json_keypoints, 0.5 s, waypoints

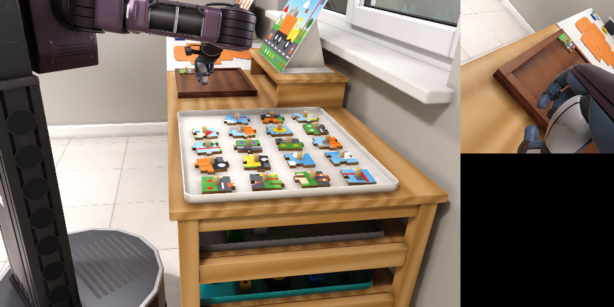R 459 -59 805, 1 4 -100, 41 91 4, 13, tips 14 22 90, 14 57 92, 5 37 62, -9 34 56, -18 32 50. Base. Camera -346 -1037 1161, 63 65 -43, 73 -69 2
{"arm": {"points": [457.0, -63.1, 925.0, 452.1, -73.4, 804.4, 465.4, -43.6, 805.7], "thumb": [14.2, 21.9, 90.2], "index": [14.4, 57.2, 91.5], "middle": [5.5, 37.0, 62.0], "ring": [-8.5, 33.6, 55.7], "little": [-18.1, 32.5, 49.6]}, "base": [0.0, 0.0, 0.000]}

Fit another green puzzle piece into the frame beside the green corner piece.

{"arm": {"points": [495.2, -256.2, 925.1, 485.6, -266.5, 804.8, 507.3, -241.8, 805.5], "index": [14.3, 57.9, 90.9], "middle": [5.5, 36.8, 61.6], "ring": [-8.6, 33.5, 55.7], "little": [-17.8, 32.5, 49.6]}}
